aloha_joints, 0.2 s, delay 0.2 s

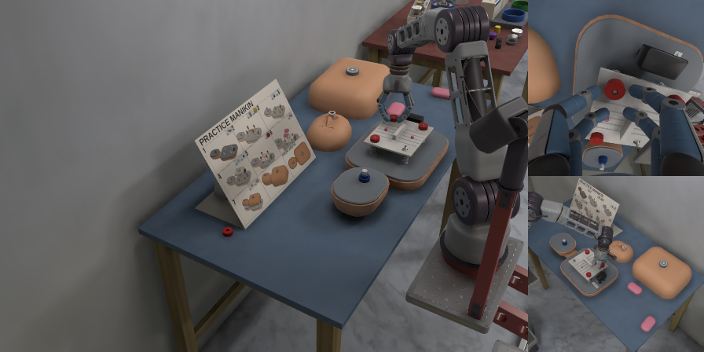R joints 45 30 93 5 67 115, 705 -369 122, -6 18 -98, -95 -31 1, 38, tips 19 -28 146, 18 26 147, -18 18 145, -18 -18 144. Torso joints 311. Base. Camera 129 1196 1108, 47 -65 -60, -83 -55 -5
[0.790, 0.517, 1.631, 0.087, 1.166, 1.999, 0.31, 0.019, -0.028, 0.146, 0.018, 0.026, 0.147, -0.018, 0.018, 0.145, -0.018, -0.018, 0.144, 0.311, 0.000, 0.000, 0.000]

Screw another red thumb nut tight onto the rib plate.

[0.735, 0.516, 1.631, -0.103, 1.164, 1.180, 0.30, 0.019, -0.027, 0.146, 0.018, 0.026, 0.146, -0.018, 0.026, 0.147, -0.018, -0.025, 0.146, 0.311, 0.000, 0.000, 0.000]
